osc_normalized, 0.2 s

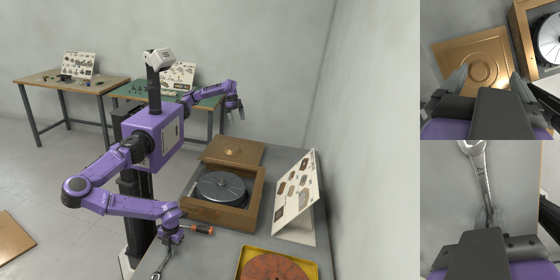R 318 -400 5, 0 0 -100, -100 6 0, 16. L 377 407 275, 34 -16 -93, -43 -90 0, 94. Base. Camera 689 -1083 941, -27 84 -47, 94 33 3

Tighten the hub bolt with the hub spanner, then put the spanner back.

[0.000, 0.000, 0.112, 0.000, 0.000, 0.000, 0.99, 0.000, 0.000, 0.000, 0.000, 0.000, 0.000, -0.99, 0.000, 0.000, 0.000]
